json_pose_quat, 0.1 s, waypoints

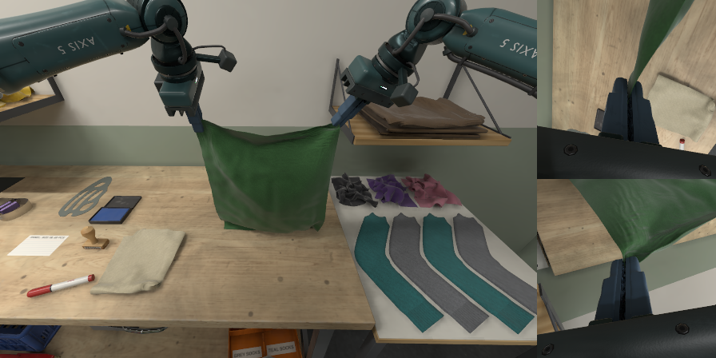R 581 -153 1039, 35 42 -84, -30 90 32, 2. L 578 153 1028, 40 0 -92, -92 1 -40, 2. Base. Head 0 34. Camera 118 0 1200, 83 0 -56, 0 -100 0
{"right": {"position": [0.581, -0.153, 1.039], "rotation": [0.210, -0.114, 0.951, 0.195], "gripper": 0.002}, "left": {"position": [0.578, 0.153, 1.028], "rotation": [0.146, -0.690, 0.695, -0.141], "gripper": 0.002}, "base": [0.000, 0.000, 0.000], "head": [0.000, 0.599]}

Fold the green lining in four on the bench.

{"right": {"position": [0.572, -0.152, 1.033], "rotation": [0.226, -0.110, 0.950, 0.185], "gripper": 0.000}, "left": {"position": [0.570, 0.153, 1.023], "rotation": [0.153, -0.686, 0.695, -0.151], "gripper": 0.000}}
